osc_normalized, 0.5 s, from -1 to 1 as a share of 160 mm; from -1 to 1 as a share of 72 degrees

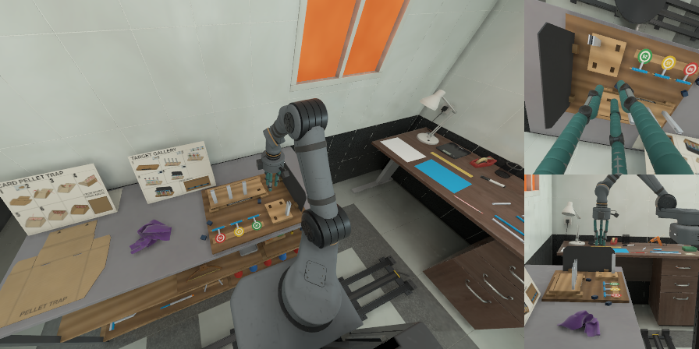R 539 -93 231, 1 0 -100, -85 53 -1, 33. Base. Camera 15 142 921, 64 -23 -73, -34 -94 0

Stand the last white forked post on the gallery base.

[-0.465, -0.396, -0.228, 0.000, 0.001, 0.419, 0.48, 0.000, 0.000, 0.000]
